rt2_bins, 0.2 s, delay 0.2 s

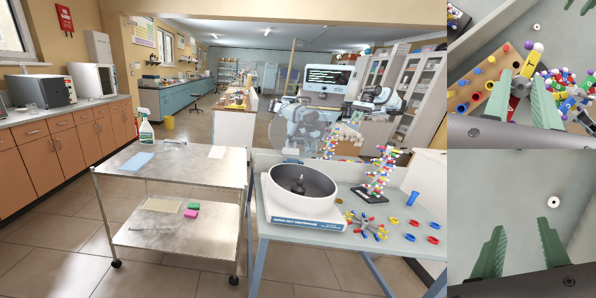R 579 -160 173, -15 22 -96, 81 59 0, 36. L 533 86 360, 31 -37 -88, -77 -64 1, 22. Base. Camera 1801 -595 618, -91 -10 -40, -14 99 6

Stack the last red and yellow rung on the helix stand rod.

0 128 128 128 128 128 128 172 99 103 132 135 134 143 255 128 128 128
